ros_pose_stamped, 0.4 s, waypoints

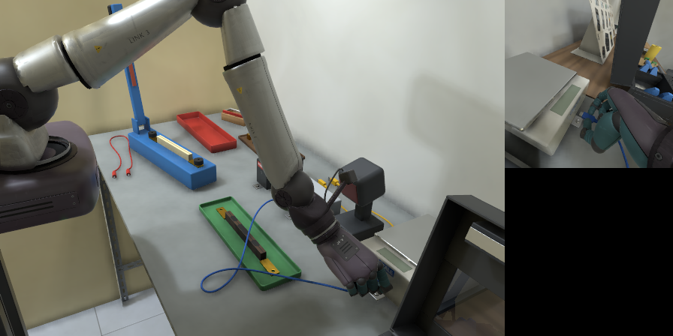R 582 -286 33, 41 0 -91, 11 -99 5, 1, tips 19 35 106, 18 59 108, 6 45 62, -10 42 56, -22 41 51. Base. Camera 127 -727 583, 38 80 -46, 90 -43 0
pose: {position: {x: 0.5818, y: -0.2864, z: 0.0328}, orientation: {x: 0.975, y: 0.062, z: 0.211, w: 0.014}}
gripper: {position: 0.0014}
thumb: {thumb_x: 0.0194, thumb_y: 0.0354, thumb_z: 0.1063}
index: {index_x: 0.0182, index_y: 0.0587, index_z: 0.1082}
middle: {middle_x: 0.0060, middle_y: 0.0448, middle_z: 0.0623}
ring: {ring_x: -0.0105, ring_y: 0.0423, ring_z: 0.0561}
little: {little_x: -0.0219, little_y: 0.0413, little_z: 0.0511}
base: {forward: 0.0000, left: 0.0000, turn_left: 0.000}

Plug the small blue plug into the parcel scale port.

pose: {position: {x: 0.5908, y: -0.2863, z: 0.0337}, orientation: {x: 0.976, y: 0.060, z: 0.212, w: 0.003}}
gripper: {position: 0.0000}
thumb: {thumb_x: 0.0211, thumb_y: 0.0579, thumb_z: 0.0896}
index: {index_x: 0.0242, index_y: 0.0358, index_z: 0.0907}
middle: {middle_x: 0.0061, middle_y: 0.0441, middle_z: 0.0628}
ring: {ring_x: -0.0107, ring_y: 0.0425, ring_z: 0.0558}
little: {little_x: -0.0212, little_y: 0.0404, little_z: 0.0517}
